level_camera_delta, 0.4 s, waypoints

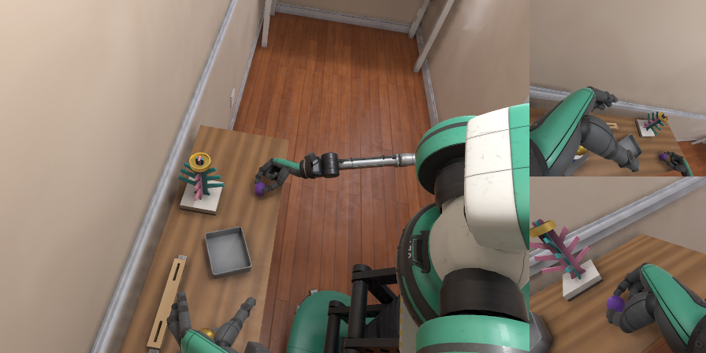R 75 967 695, -67 57 -47, -58 -1 81, 13, tips 15 27 124, 16 65 125, 7 44 64, -10 41 57, -21 40 52. L -27 639 212, 11 45 89, 99 -13 -6, 96, tips 15 12 123, 21 -106 124, 4 -106 125, -13 -107 122, -28 -104 102. Camera 1016, 7 80 60, 100 -9 0

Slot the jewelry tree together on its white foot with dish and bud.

R482442494499501500487t501515496i502486496m500501498r500500499l500500500 L500500500500500500500
